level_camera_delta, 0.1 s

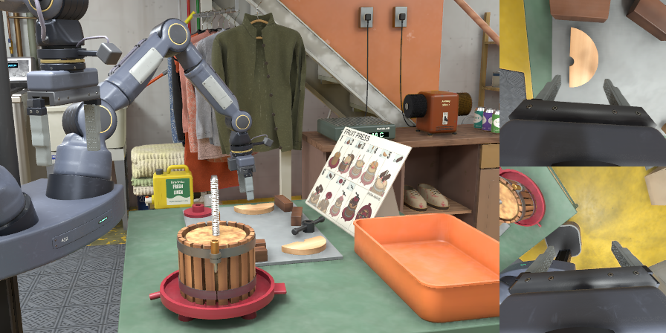R -276 160 860, 0 100 0, -34 0 -94, 110. L -18 459 1708, 9 100 2, 24 0 -97, 83. Base. Camera 1314, 0 22 98, 100 2 0

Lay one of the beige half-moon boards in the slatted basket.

R500500500 L500503500500500499500 B500500500
